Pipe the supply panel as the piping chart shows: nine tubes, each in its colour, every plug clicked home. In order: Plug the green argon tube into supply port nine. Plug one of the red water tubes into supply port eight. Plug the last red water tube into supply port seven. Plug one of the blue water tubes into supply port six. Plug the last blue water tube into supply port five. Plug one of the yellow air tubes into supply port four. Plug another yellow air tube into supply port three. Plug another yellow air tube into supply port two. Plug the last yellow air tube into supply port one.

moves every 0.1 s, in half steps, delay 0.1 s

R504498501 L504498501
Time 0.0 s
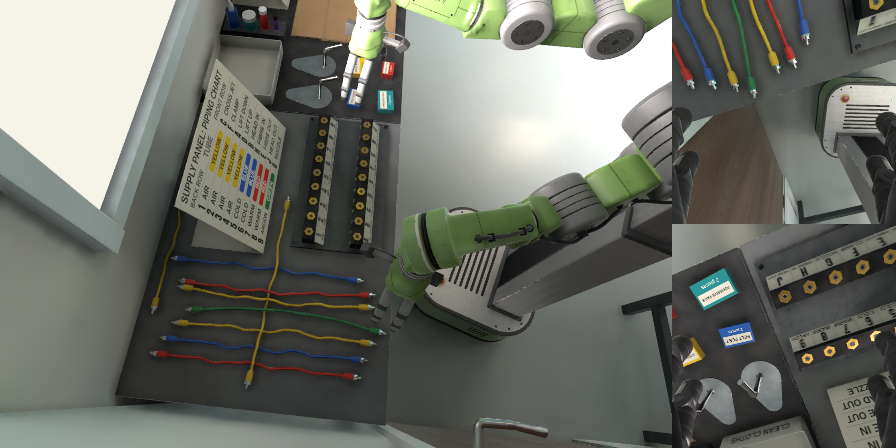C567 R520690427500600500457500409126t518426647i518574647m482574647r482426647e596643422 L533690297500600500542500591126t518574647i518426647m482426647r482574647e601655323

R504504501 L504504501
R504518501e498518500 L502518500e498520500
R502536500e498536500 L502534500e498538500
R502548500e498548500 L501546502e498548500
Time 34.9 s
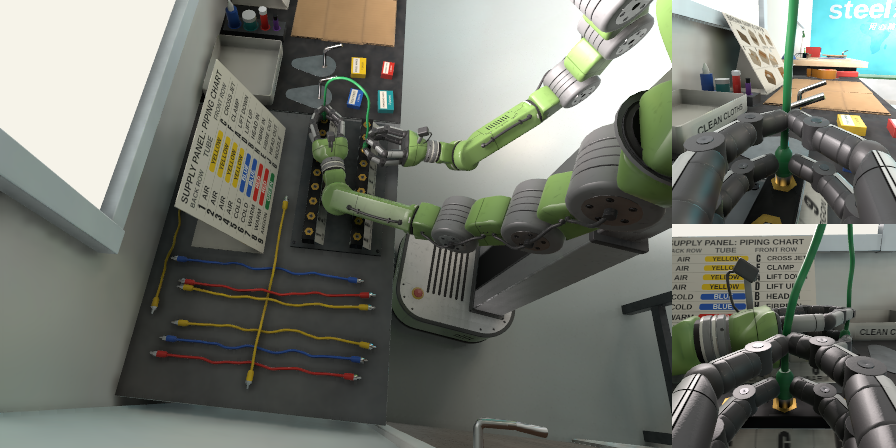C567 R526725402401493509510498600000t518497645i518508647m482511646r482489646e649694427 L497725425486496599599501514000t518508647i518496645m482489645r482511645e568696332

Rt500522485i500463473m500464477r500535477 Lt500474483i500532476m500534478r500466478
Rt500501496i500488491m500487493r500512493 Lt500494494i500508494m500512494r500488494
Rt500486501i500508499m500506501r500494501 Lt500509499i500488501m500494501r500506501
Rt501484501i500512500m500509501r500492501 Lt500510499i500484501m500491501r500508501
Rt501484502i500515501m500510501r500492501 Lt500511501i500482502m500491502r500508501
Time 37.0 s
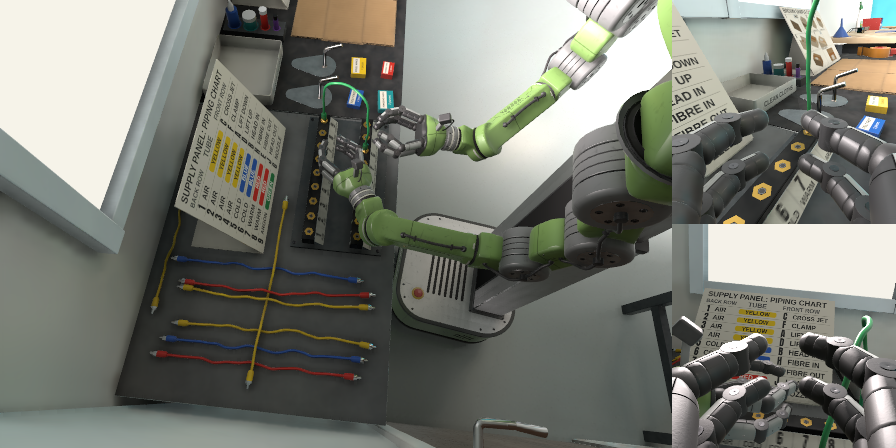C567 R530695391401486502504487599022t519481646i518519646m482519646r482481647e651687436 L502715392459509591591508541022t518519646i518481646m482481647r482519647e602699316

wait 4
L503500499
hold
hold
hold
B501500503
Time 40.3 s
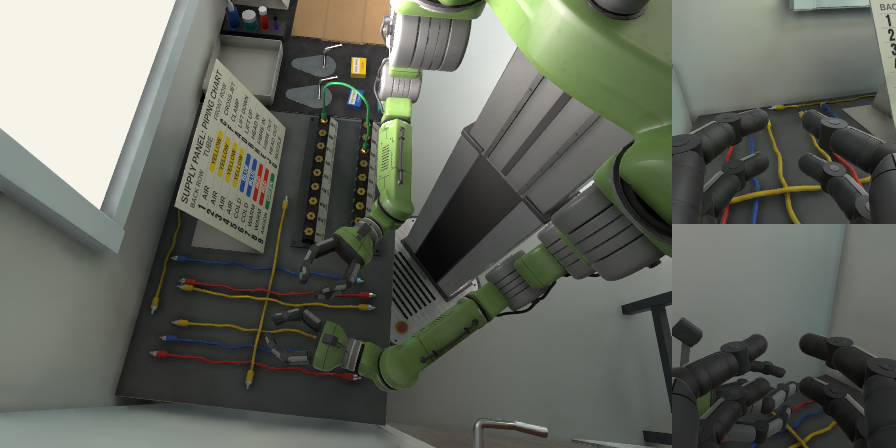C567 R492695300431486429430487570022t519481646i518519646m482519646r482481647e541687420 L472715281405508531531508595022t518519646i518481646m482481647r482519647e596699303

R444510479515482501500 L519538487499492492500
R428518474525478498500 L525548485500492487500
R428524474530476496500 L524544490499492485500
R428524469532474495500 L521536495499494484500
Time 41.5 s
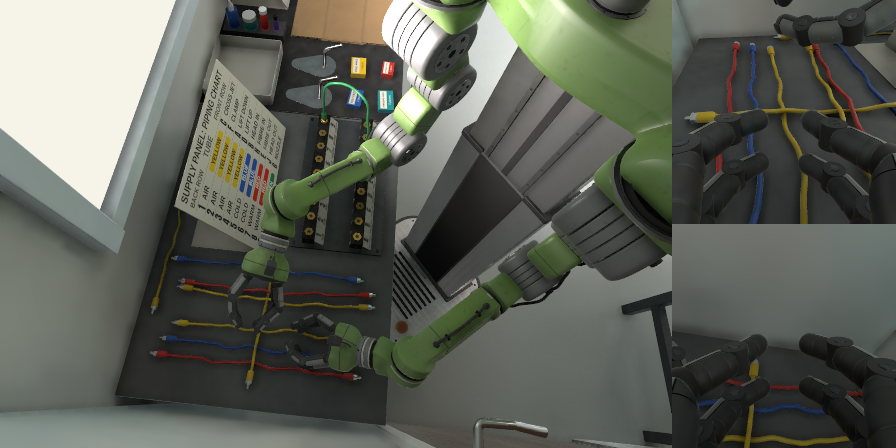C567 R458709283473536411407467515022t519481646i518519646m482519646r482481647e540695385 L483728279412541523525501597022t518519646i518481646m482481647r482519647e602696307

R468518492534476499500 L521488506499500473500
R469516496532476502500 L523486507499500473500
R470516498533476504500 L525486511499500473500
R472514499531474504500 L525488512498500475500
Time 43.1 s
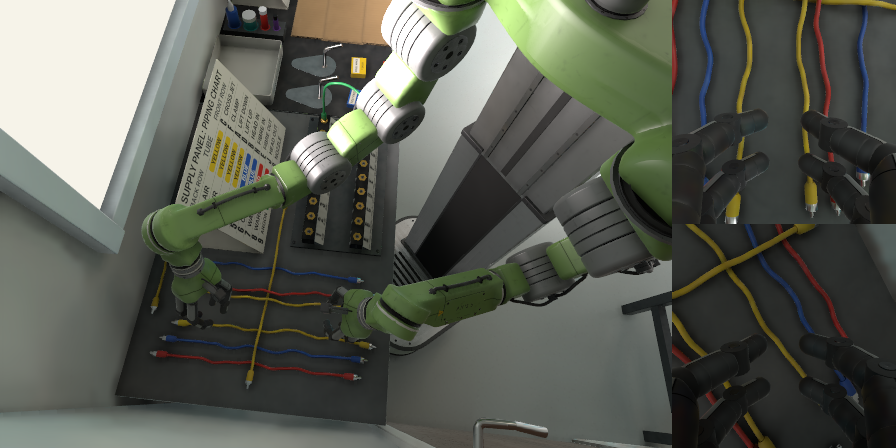C567 R435725293508593463441475423022t519481646i518519646m482519646r482481647e496676357 L505724291463592513512491599022t518519646i518481646m482481647r482519647e600685303

R474508541524468509500 L528504533494494477500
R472508543524468509500 L529506535492494477500
R471504544522468509500 L529506535492492477500
R469502544522468509500 L530508538492492477500
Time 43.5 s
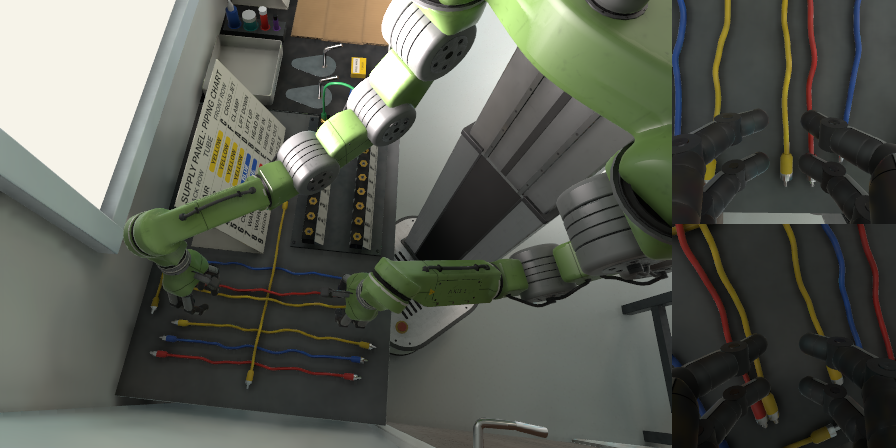C567 R428727302509598481462485409022t519481646i518519646m482519646r482481647e489672354 L511726297478597507506495600022t518519646i518481646m482481647r482519647e599682302

R469502544522470507500 L530508538492492477500
R473500539519474506500 L526506533494494481500
R479498530516480503500 L519504525495496487500
R489498518510488503500 L511502515497498492500
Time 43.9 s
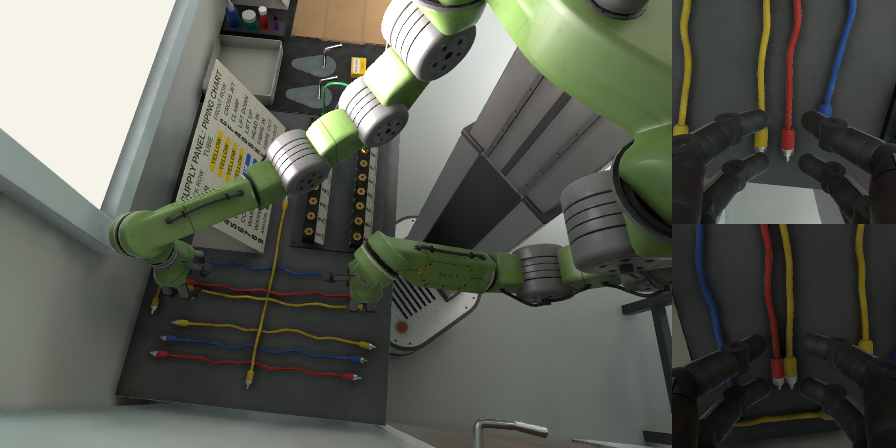C567 R422727311507600496482497402022t519481646i518519646m482519646r482481647e485669352 L517727304492600501501499600022t518519646i518481646m482481647r482519647e597679301

hold
hold
hold
hold
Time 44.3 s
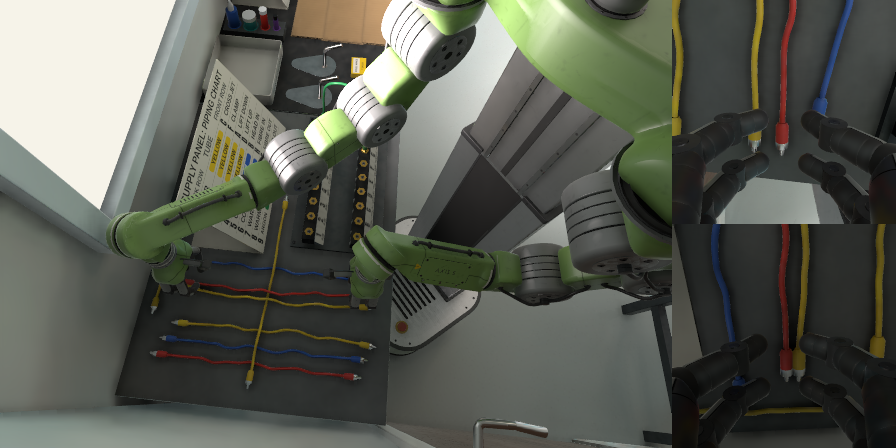C567 R421728313506600499486500401022t519481646i518519646m482519646r482481647e484668352 L517727305495600500500500600022t518519646i518481646m482481647r482519647e597678300

hold
R502498499
hold
R502498499
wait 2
R522506497501500502500t500502500i500498500m500498500r500503500e515520501
R542516494501502504500t500504500i500496500m500496500r500505500e535538505
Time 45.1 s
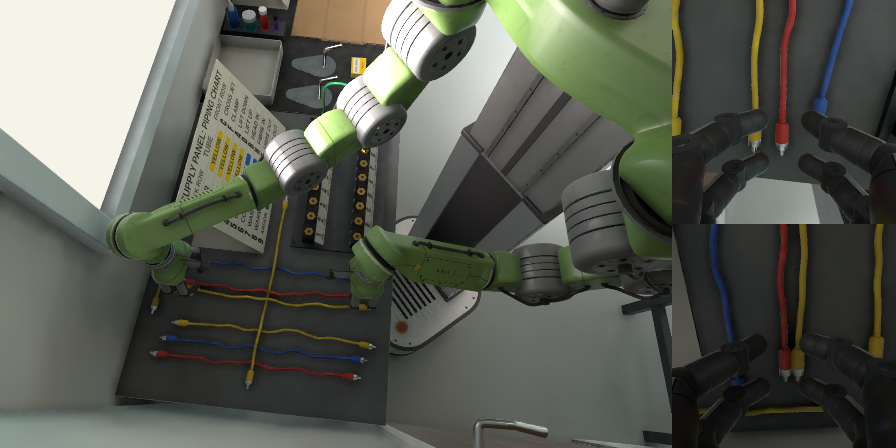C567 R421727312506600499485500401022t519481646i518519646m482519646r482481647e484668352 L517727305495600500500500600022t518519646i518481646m482481647r482519647e597678300

R557526493500502506500t500504500m500496500r500505500
R559526493500502506500t500504500i500496500m500495500r500505500
R554526492501502504500t500504500i500496500m500495500r500505500
R542518494501502504500t500504500i500496500m500495500
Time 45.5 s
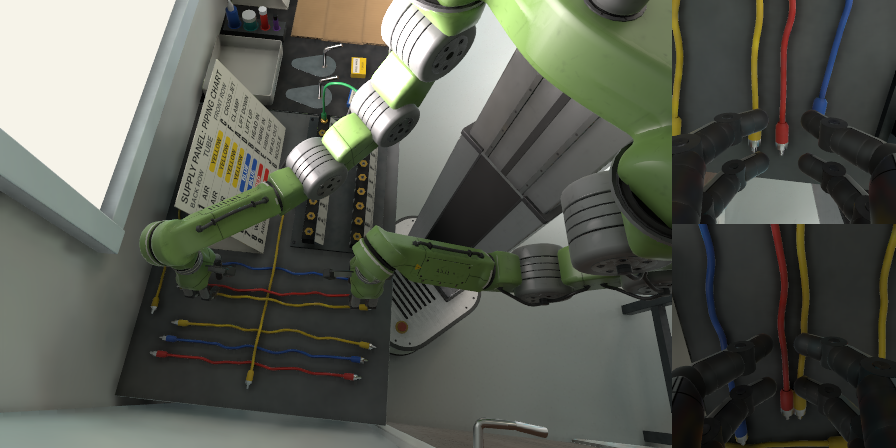C567 R432733311501600499484500401013t519486646i518515646m482514646r482487647e493677354 L518727305495600500500500600022t518519646i518481646m482481647r482519647e597678300

R524510496t500501500i500498500m500499500r500501500
R508504499t500506497i500491496m500490496r500511495
R503508501t500501500i500499500m500499500r500501500
R501514502t500504499i500495498m500494498r500506498
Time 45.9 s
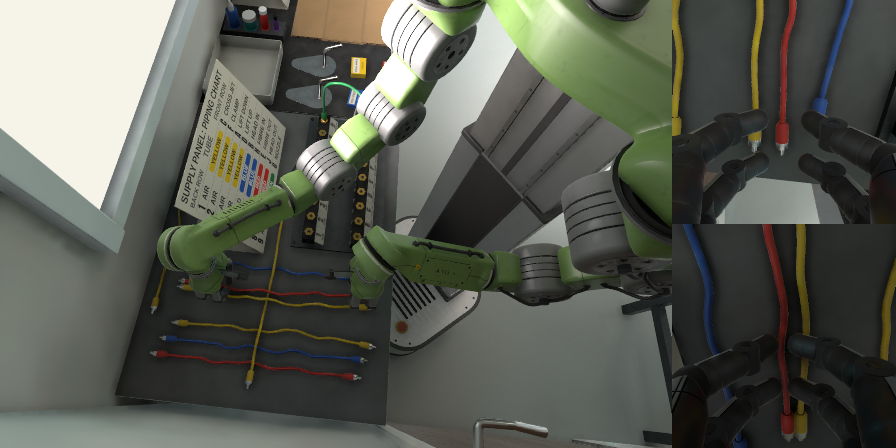C567 R436735310500600500483500401002t519491645i518509645m482508645r482493645e498680355 L517727305495600500500500600022t518519646i518481646m482481647r482519647e596678300

R501520502t500508497i500488495m500487494r500513494
R501520502t500499501i500501502m500502501r500497501
R503518501
R503514501t500494502i500507503m500507502r500492502
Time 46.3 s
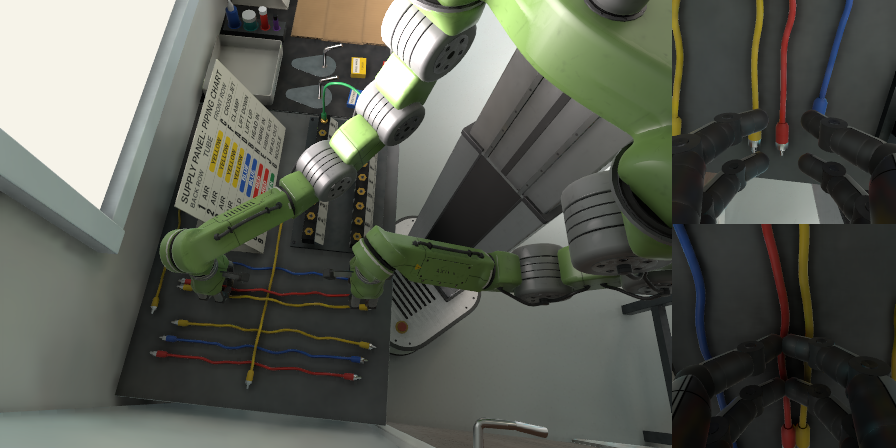C567 R436739310500600500483500401000t519492646i518507645m482507645r482493645e498681355 L517727305495600500500500600022t518519646i518481646m482481647r482519647e597678300

Rt500490501i500511501m500511501r500489501
Rt500485500i500516500m500515500r500485500
R503502501t500481500i500521500m500519500r500481500
Rt500483499i500519499r500482499
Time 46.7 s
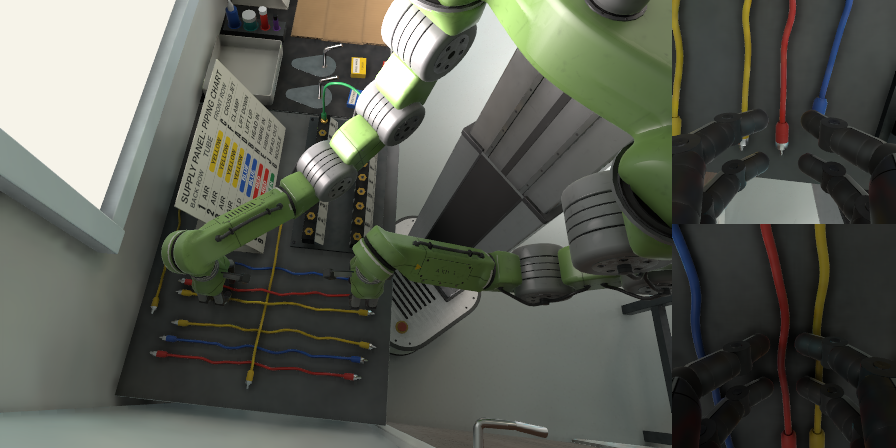C567 R436740310500600500483500401023t519480647i518519646m482519646r482481646e498681355 L518727305495600500500500600022t518519646i518481646m482481647r482519647e597678300

Rt500488499i500515499m500510500r500486499
R503498501t500498500r500491500
R503480501t500504501i500500501r500500501
R498462501t500501501i500499501m500500501r500501501
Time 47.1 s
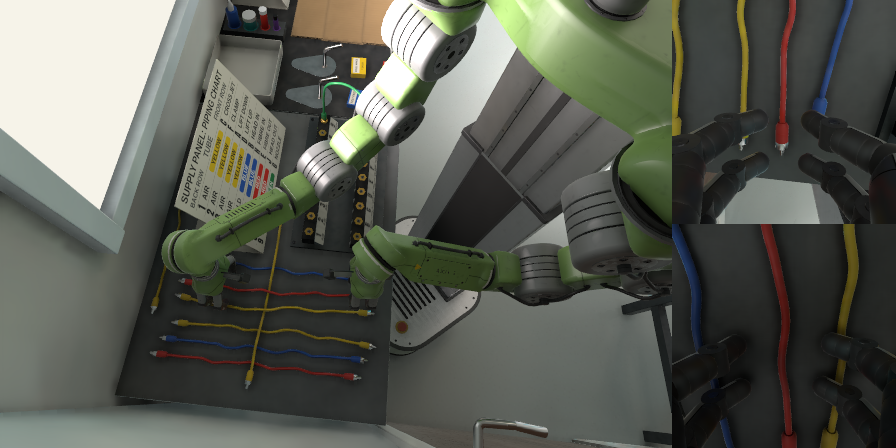C567 R436740310500600500483500401052t519467646i518535645m482531646r482465646e499681355 L517727305495600500500500600022t518519646i518481646m482481647r482519647e596678300

R480456503499500498500t500505500i500492501m500491500r500508500
R460462505499500496500t500509500i500488500m500489500r500512500
R446466508500498494500t500512500i500488500m500490500r500512500
R442470509500498494500t500505500i500494500m500495500r500506500
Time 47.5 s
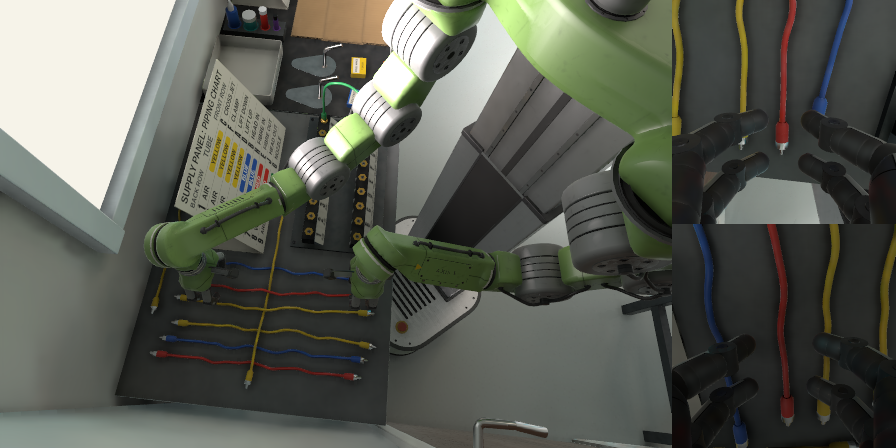C567 R430732311502600499484500401036t519475647i518526647m482523646r482474646e494677354 L518727305495600500500500600022t518519646i518481646m482481647r482519647e597678300

R450474509498498494500t500504500i500495500m500497500r500505500
R464480506t500503499i500496499m500496499r500504499
R482486504499500498500t500510497i500487496m500487496r500513496
Rt500501500i500498500m500498500r500501500
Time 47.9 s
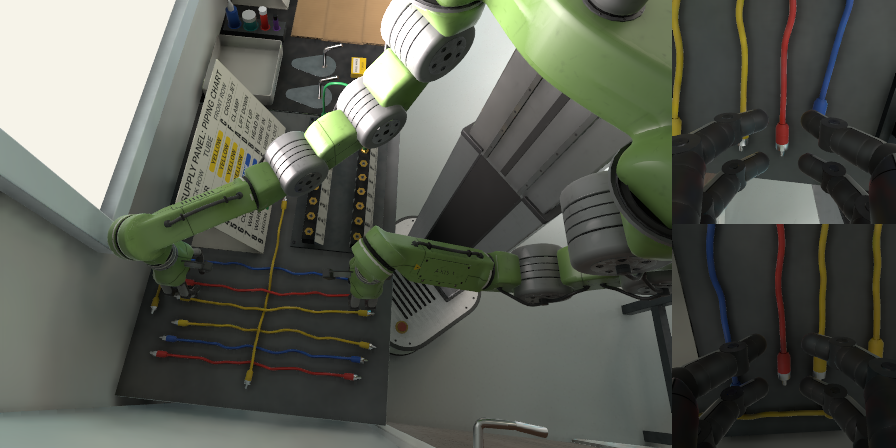C567 R421728312506600499485500401023t519481646i518520646m482518646r482481646e484669352 L517727305495600500500500600022t518519646i518481646m482481647r482519647e597678300

Rt500506498i500491497m500491497r500509497
Rt500496502i500505502m500507502r500495502
Rm500506502
R501502502 L502504499
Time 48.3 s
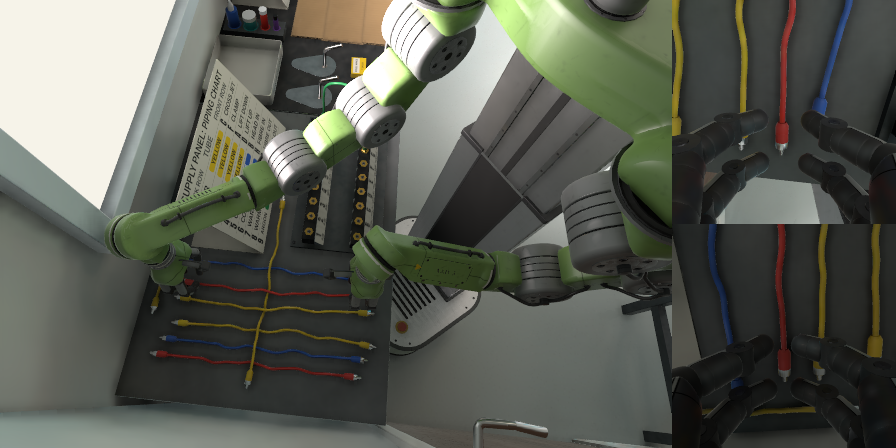C567 R420727312506600499485500401014t519484646i518515645m482514645r482485645e483667351 L517727305495600500500500600022t518519646i518481646m482481647r482519647e597678300

R501520502501500502500m500503501 L502520499
R501538502 L500540500
R503546501 L500546500
R501542502499498503500 L500544500
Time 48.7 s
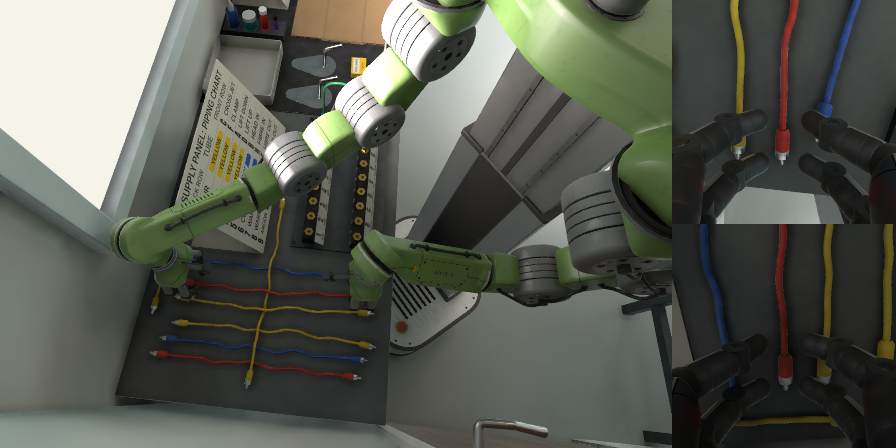C567 R420733312506600499485500401021t519482647i518519646m482519647r482481646e483669351 L517733305495600500500500600022t518519646i518481646m482481647r482519647e597680300

R501536502 L503536501
R503526501 L503528501
R503518501 L503518501
R503512501500500500500 L502512499
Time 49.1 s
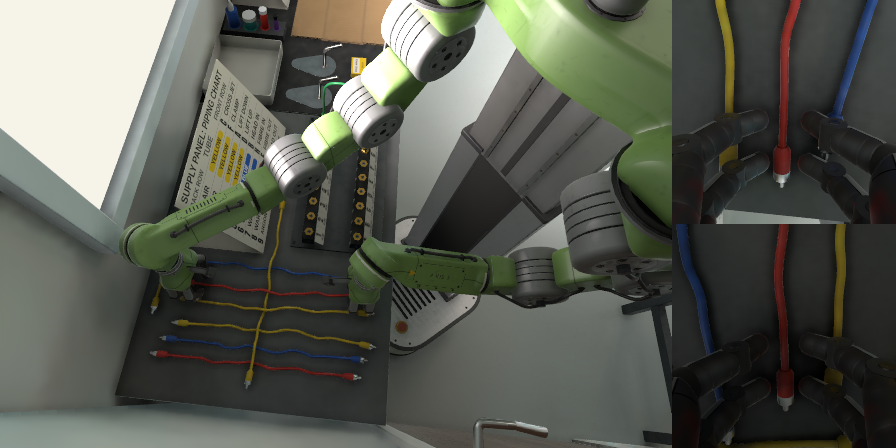C567 R420740312505600499486500401021t519482647i518519646m482519647r482481646e483671352 L517740305495600500500500600022t518519646i518481646m482481647r482519647e597682300

R503510501 L503510501
hold
Rm500501501r500500501
Rt500506500i500496501m500496501r500503501 L502510499t500495500i500504500m500504500r500496500
hold
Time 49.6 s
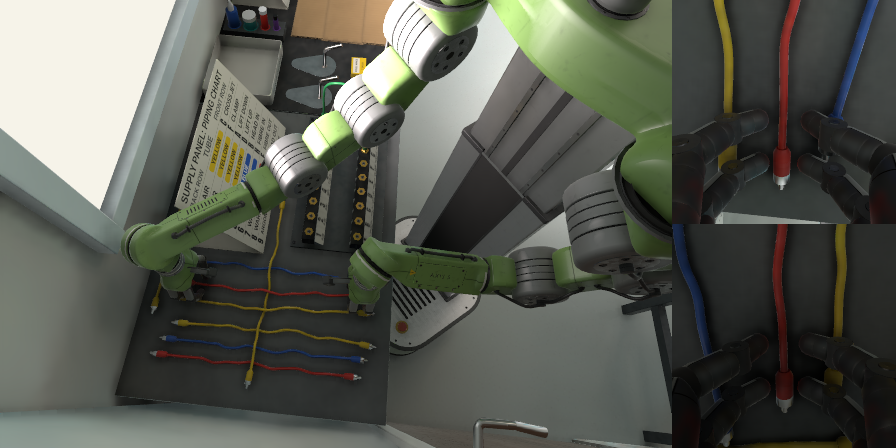C567 R420740312504600499486500401021t519482647i518519646m482518646r482481646e483671351 L517740305495600500500500600022t518519646i518481646m482481646r482519646e597683300

Rt500506500i500495500r500504501 Lt500495500
Rt500506500i500494500m500495500r500505500 Lt500495500i500504500m500504500r500497500
Rt500506500i500494500m500495500r500505500 Lt500495500i500504501m500504501r500497501
Rt500506500i500494500m500495500r500505500 Lt500495500r500497501
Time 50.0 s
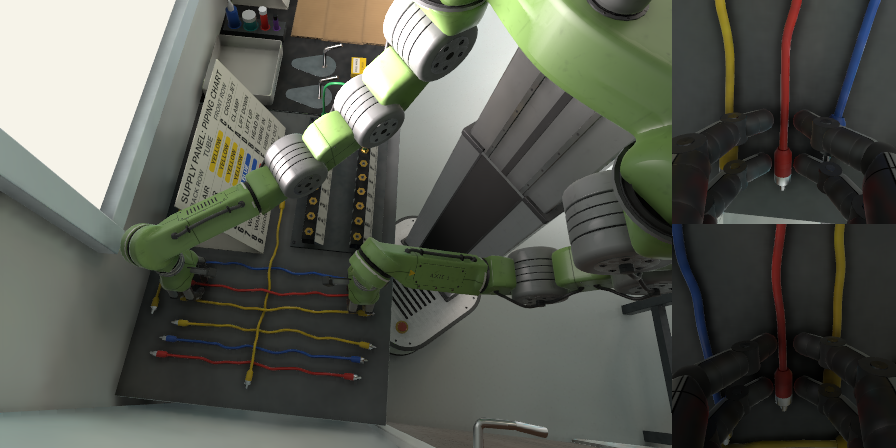C567 R420740312504600499486500401009t519489647i518514647m482515647r482484647e483671351 L517740305495600500500500600012t518513646i518485646m482483646r482516646e597683300

Rt500506499i500494499m500498500r500505500 Lt500495500i500505500m500503501r500497501
Rt500506499i500493499m500500499r500499500 Lt500495500i500506499m500504500r500496500
Rt500507499i500493499r500499500 Lt500495500i500506499m500505500r500495500
Rt500502499i500495499 Lt500495500i500506500m500500501r500500501
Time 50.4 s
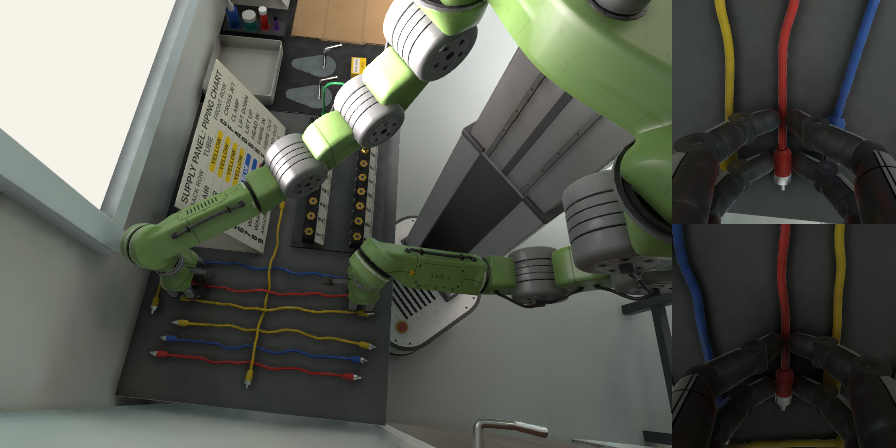C567 R420740312504600499486500401001t519493647i518511648m482513647r482486647e483671351 L517740305495600500500500600002t518507647i518490647m482485646r482513646e597683300

Rt500515492i500478489m500480492r500520492 Lt500494499r500501500
Rt500528482i500461473m500463478r500537478 Lt500494499i500507499
Rt500536473i500451459m500454465r500547465 Lt500491496i500512495m500509497r500491497
Lt500478487i500531482m500528486r500472486
